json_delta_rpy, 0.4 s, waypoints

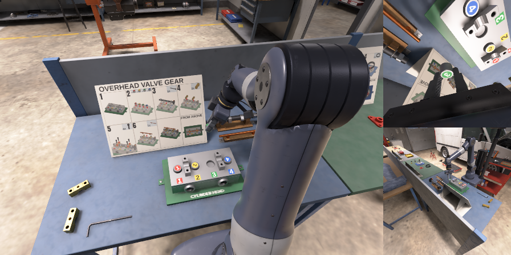R 499 -30 164, 15 33 -93, -91 41 0, 28. Base. Head -11 46. Camera 20 137 666, 68 -14 -72, -20 -98 0

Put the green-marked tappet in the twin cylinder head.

{"arm": {"position": {"x": -115.0, "y": 22.7, "z": -24.2}, "rotation": {"roll": 1.3, "pitch": -0.2, "yaw": 13.1}, "grip": 0.00}, "base": {"forward": 0.0, "left": -0.1, "turn_left": 0.0}}
